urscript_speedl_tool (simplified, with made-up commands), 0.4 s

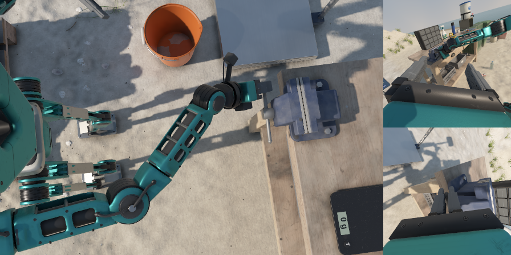R 200 895 216, 76 59 29, 63 -78 -7, 12. L -173 726 388, 74 7 -67, -64 41 -66, 94. Camera 1831, 0 99 12, 100 0 0

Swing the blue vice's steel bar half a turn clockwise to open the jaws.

right: speedl(in_tool([-0.010, 0.051, -0.042, 0.01, -0.01, 0.73]), a=5)
right: rq_move(255)
left: speedl(in_tool([0.000, 0.000, 0.000, 0.00, 0.00, 0.00]), a=5)
left: rq_move(0)
